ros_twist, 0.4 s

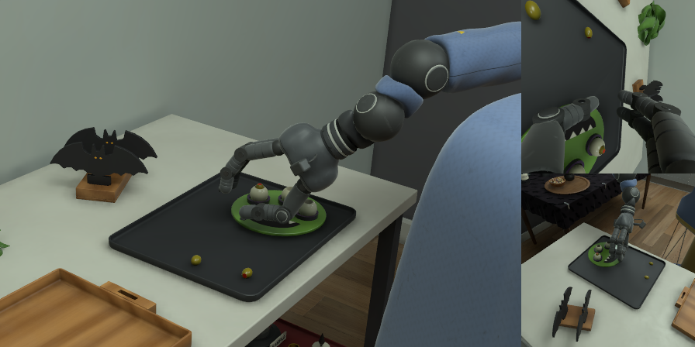R 674 85 67, 46 62 -63, 54 37 76, 31, tips 0 -27 177, 15 25 178, -15 26 178. Camera -434 597 670, 82 -40 -42, -42 -91 6

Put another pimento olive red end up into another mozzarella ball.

twist: {linear: {x: -0.049, y: 0.044, z: -0.009}, angular: {x: -0.94, y: -0.47, z: 1.12}}
gripper: {position: 0.031}
thumb: {thumb_x: 0.000, thumb_y: 0.000, thumb_z: 0.000}
index: {index_x: 0.000, index_y: 0.000, index_z: 0.000}
middle: {middle_x: 0.000, middle_y: 0.000, middle_z: 0.000}
